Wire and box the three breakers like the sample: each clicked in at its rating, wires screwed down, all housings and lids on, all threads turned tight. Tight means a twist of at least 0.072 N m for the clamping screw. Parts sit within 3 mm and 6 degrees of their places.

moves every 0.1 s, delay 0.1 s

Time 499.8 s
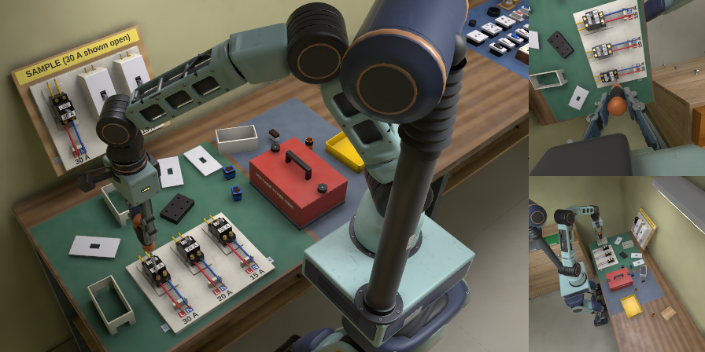C545 R442721436500600500564500423032e521613435

R501478500
R503470506500498500500
R507465513500496501500
R513464525499493501500
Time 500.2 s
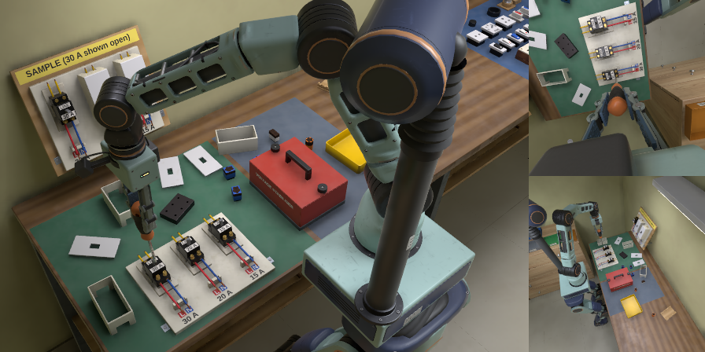C545 R443711438499600500566500425032e525611436

R520466537498490501500
R526473548497487502500
R530481554496485502500
R531488557497483502500
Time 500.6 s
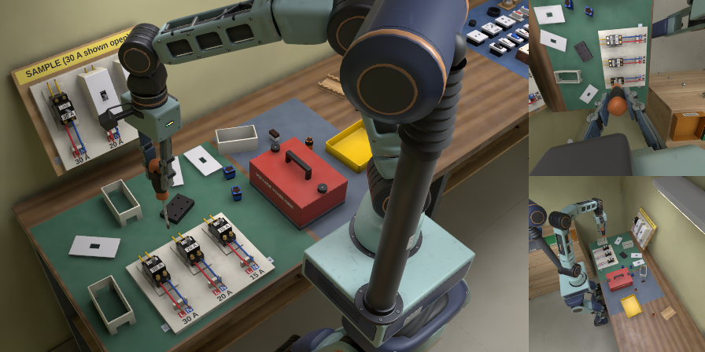C545 R454697458496600495579500439032e540605443

R531494559497483502500
R532498558496483502500
R532500559496483502500
R532501560497482501500
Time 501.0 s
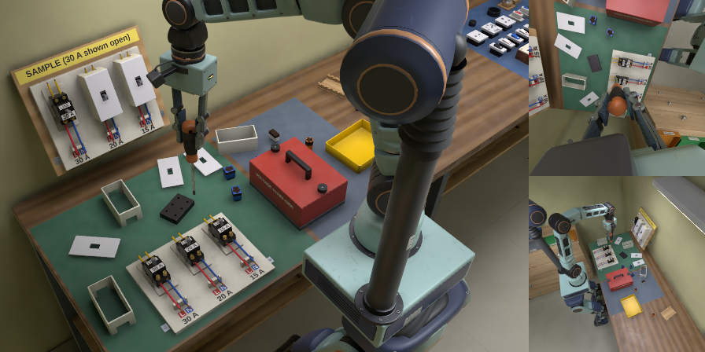C545 R468695484494599488592500461032e545605448

R532501560497482501500
R532501560496483501500
R533501560496483501500
R533501560496482500500
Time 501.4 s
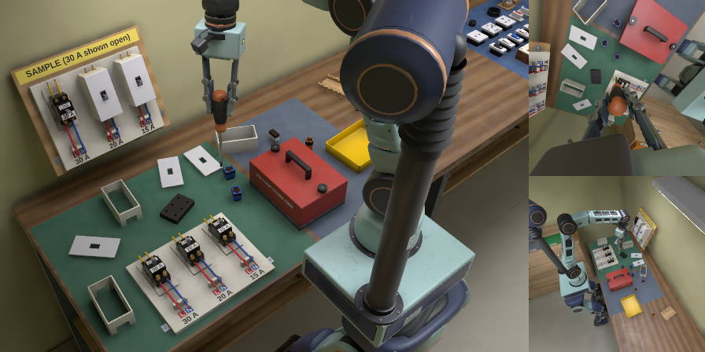C545 R482696510496598480599501485032e540607458

R532501560496482500500
R531502560496483500500
R532502559496483500500
R532503559497483500500
